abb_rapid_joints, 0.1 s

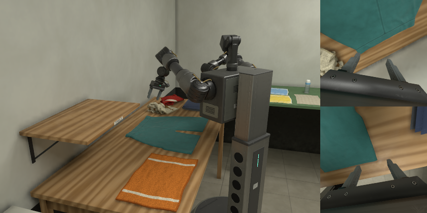R joints 110 30 -116 124 -68 6 -30, 437 -210 112, 0 0 -100, 53 -85 0, 75. L joints 117 -5 -132 70 -74 23 -27, 640 146 199, 19 33 -92, 4 94 35, 75. Torso joints 693. Base. Camera -962 1310 765, 76 -58 -31, -61 -79 -2
T_ROB_R: MoveAbsJ [109.8,30.1,-115.6,124.4,-67.9,5.8,-30.2], vmax, fine, tool0;
T_ROB_R: g_MoveTo 75.0;
T_ROB_L: MoveAbsJ [116.8,-4.5,-131.5,70.3,-74.0,22.7,-26.9], vmax, fine, tool0;
T_ROB_L: g_MoveTo 75.0;
Set_torso [693.3];
Set_base [0.0,0.0,0.0];

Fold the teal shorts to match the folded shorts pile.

T_ROB_R: MoveAbsJ [109.8,30.3,-115.6,124.5,-67.9,5.7,-30.2], vmax, fine, tool0;
T_ROB_R: g_MoveTo 71.0;
T_ROB_L: MoveAbsJ [113.4,-4.4,-129.9,67.9,-72.5,19.1,-18.7], vmax, fine, tool0;
T_ROB_L: g_MoveTo 71.0;
